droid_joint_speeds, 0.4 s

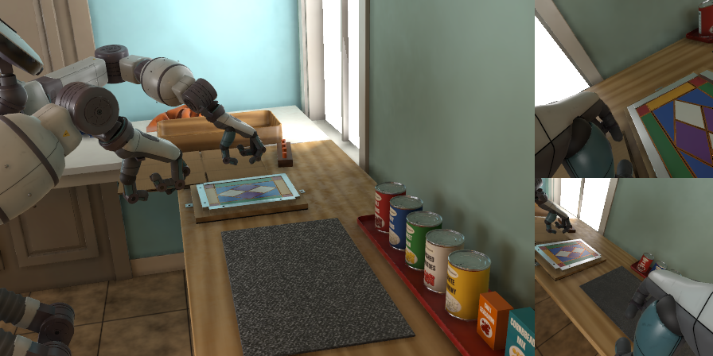R joints 147 105 -84 130 104 -75 14, 479 -441 221, -4 17 -98, 96 28 1, 18, tips 24 31 134, 25 86 135, 9 54 92. L joints 139 50 -107 113 64 -59 71, 772 142 59, -2 -11 -99, -100 6 2, 19, tips 25 -31 133, 25 -85 136, 9 -54 92. Torso joints 293. Camera 448 -1509 641, 22 91 -35, 97 -26 -6

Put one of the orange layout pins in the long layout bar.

[0.00, 0.00, 0.00, 0.00, 0.00, 0.00, 0.00, 0.84, 0.000, 0.000, 0.000, 0.000, 0.000, 0.000, 0.000, 0.000, 0.000, -0.02, -0.04, -0.03, -0.63, 0.29, 0.21, -0.71, 0.84, 0.000, 0.000, 0.000, 0.000, 0.000, 0.000, 0.000, 0.000, 0.000, -0.001]
